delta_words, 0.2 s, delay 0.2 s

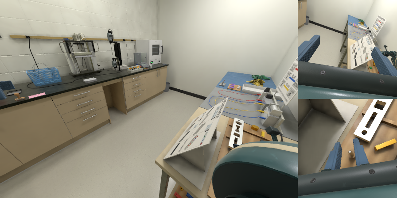R 434 428 302, 3 68 73, 100 0 -4, 26. L -301 80 184, 67 7 74, 74 -13 -66, 110. Base. Camera 540, 0 49 87, 100 0 0

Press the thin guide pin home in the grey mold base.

R left 1 down 33 away 1 tipleft 1 L right 0 B500500500
